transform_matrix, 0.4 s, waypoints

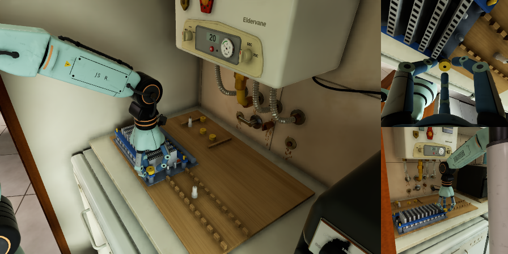R 365 21 71, 0 0 -100, 2 -100 0, 34, tips 0 -25 146, 22 12 146, -21 13 147. Base. Camera 119 -526 580, 50 69 -53, 82 -58 1
matrix: 1.000 0.023 -0.004 0.365 0.023 -1.000 0.004 0.021 -0.004 -0.004 -1.000 0.071; gripper: 0.034; thumb: 0.000 -0.025 0.146; index: 0.022 0.012 0.146; middle: -0.021 0.013 0.147
base: 0.000 0.000 0.000

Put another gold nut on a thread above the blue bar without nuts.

matrix: 0.999 0.045 -0.003 0.367 0.045 -0.999 0.004 0.021 -0.003 -0.004 -1.000 0.084; gripper: 0.031; thumb: 0.000 -0.023 0.146; index: 0.020 0.011 0.145; middle: -0.018 0.010 0.145
